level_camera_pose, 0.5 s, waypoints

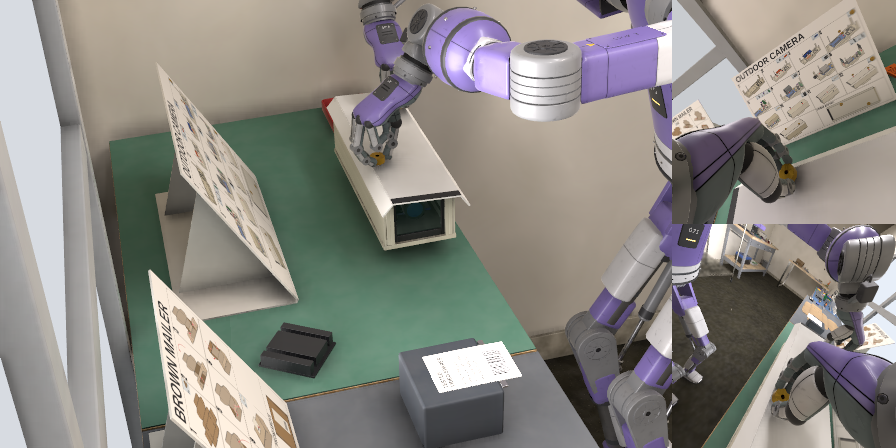R 61 833 1745, 0 100 0, 25 0 -97, 17, tips 16 31 125, 23 62 125, 7 63 125, -10 42 56. L 16 834 1538, 0 100 1, 89 0 46, 17, tips 13 -30 124, 24 -63 125, 6 -62 124, -10 -42 57. Base. Camera 959, -3 53 85, 100 6 0
R515708686500600500525500403017t500500500i500500500m500500500r500500500 L504708635500600501589500546017t500500500i500500500m500500500r500500500 B500500500

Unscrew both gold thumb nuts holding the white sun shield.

R515708686500600500582500443002t497513496i499495498m500493497r500500501 L504708634500600500538500593002t504487496i499507498m500503499r500499499
